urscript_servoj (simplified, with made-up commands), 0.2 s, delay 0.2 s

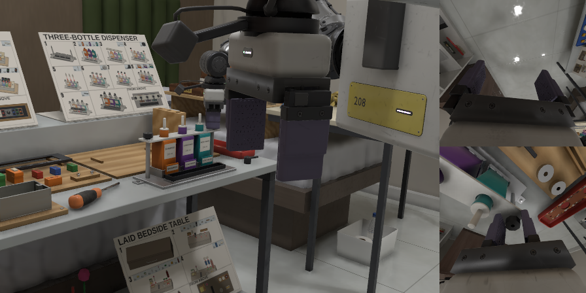R joints 54 122 -84 120 94 -59 15, 183 -610 128, 0 0 -100, -30 -95 0, 32. L joints 107 60 -95 102 100 -97 42, 506 347 294, 0 0 -100, 0 -100 0, 94. Torso joints 302. Base. Camera 719 740 400, -37 -90 -23, -93 38 4
right: servoj([0.9429, 2.1307, -1.4606, 2.0957, 1.6492, -1.0379, 0.2689])
right: rq_move(168)
left: servoj([1.8679, 1.0411, -1.6667, 1.7776, 1.7507, -1.6966, 0.7411])
left: rq_move(0)
set_torso([0.302])
set_base([0.000, 0.000, 0.0000])

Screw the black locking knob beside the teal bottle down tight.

right: servoj([0.9813, 2.1294, -1.4766, 2.0952, 1.6409, -1.0629, -0.6672])
left: servoj([1.8689, 1.0409, -1.6662, 1.7772, 1.7515, -1.6980, 0.7411])
set_base([0.000, 0.000, -0.0001])
